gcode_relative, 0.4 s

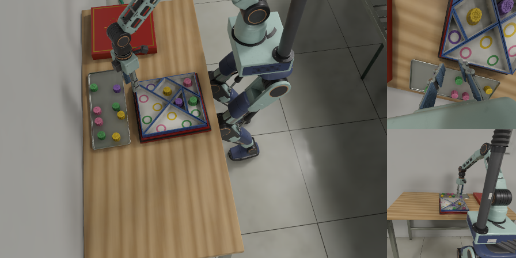R 544 143 85, -1 1 -100, -55 84 1, 42. Base. Camera 420 1099 1378, -6 -48 -88, -99 15 -1

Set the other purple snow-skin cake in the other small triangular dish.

G91 G1 X59.1 Y-27.8 Z-7.1
